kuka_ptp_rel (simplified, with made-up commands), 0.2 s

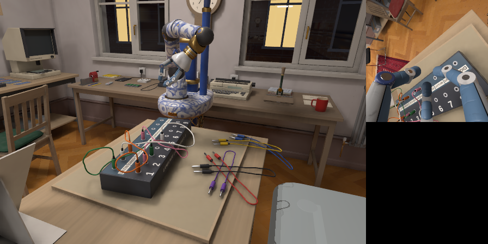R joints -8 40 46 69 -64 104 -61, 567 138 260, 23 -63 -74, -25 70 -67, 25, tips 0 -20 147, 17 10 147, -18 10 147. Torso joints 507. Base. Camera 1530 566 478, -88 -31 -36, -34 94 1

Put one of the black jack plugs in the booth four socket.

PTP_REL {A1 -0.14, A2 0.21, A3 -0.07, A4 -0.28, A5 -0.10, A6 0.07, A7 -0.09}
GRIP(24.5)
SET_base({forward 14.9, left 39.8, turn_left 0.02})
